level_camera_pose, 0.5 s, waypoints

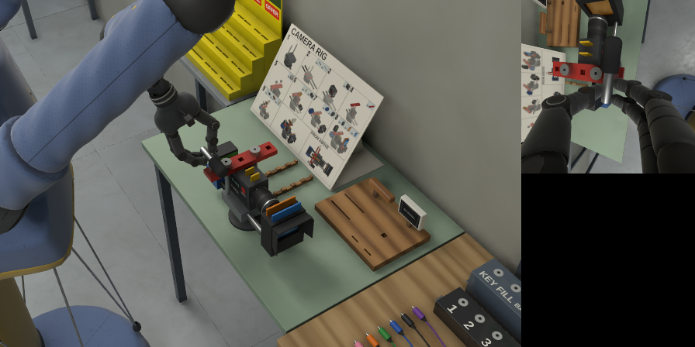R -147 1116 1216, 42 91 -1, -76 35 -55, 15, tips 0 -21 177, 15 17 178, -15 15 178. Base. Camera 1342, -1 70 71, 100 1 0
R463779554542591499424535445015t500500500i500500500m500500500 B500500500

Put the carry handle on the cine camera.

R460772554542591499424535445031t500494499i500508500m500511500
